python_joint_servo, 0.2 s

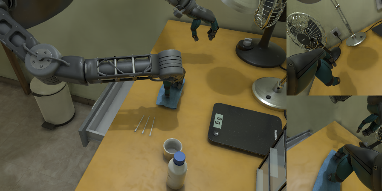R joints 69 14 -62 52 94 -79 -69, 631 -43 915, 0 -1 -100, -13 99 -1, 48, tips 15 17 124, 21 82 124, 4 79 124, -12 75 121. L joints 66 26 -58 89 20 -101 69, 665 182 1023, 9 13 -99, -86 -49 -14, 37, tips 15 -20 124, 21 -73 126, 4 -73 126, -12 -73 122. Torso joints 332. Base. Camera 865 -679 1561, -34 62 -71, 88 48 0
right.servo_j([1.201, 0.250, -1.082, 0.900, 1.641, -1.384, -1.199])
right.gripper.move(0.048)
right.move_thumb(0.015, 0.017, 0.124)
right.move_index(0.021, 0.082, 0.124)
right.move_middle(0.004, 0.079, 0.124)
right.move_ring(-0.012, 0.075, 0.121)
left.servo_j([1.151, 0.456, -1.006, 1.551, 0.357, -1.767, 1.196])
left.gripper.move(0.037)
left.move_thumb(0.015, -0.020, 0.124)
left.move_index(0.021, -0.073, 0.126)
left.move_middle(0.004, -0.073, 0.126)
left.move_ring(-0.012, -0.073, 0.122)
torso.move(0.332)
base.move(0.000, 0.000, 0.000)

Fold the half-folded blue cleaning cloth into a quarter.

right.servo_j([1.199, 0.250, -1.083, 0.900, 1.641, -1.383, -1.198])
right.gripper.move(0.036)
right.move_thumb(0.016, 0.030, 0.122)
right.move_index(0.021, 0.075, 0.125)
right.move_middle(0.004, 0.076, 0.125)
right.move_ring(-0.012, 0.074, 0.121)
left.servo_j([1.151, 0.456, -1.006, 1.552, 0.358, -1.767, 1.196])
left.move_index(0.021, -0.072, 0.126)
left.move_ring(-0.012, -0.074, 0.122)
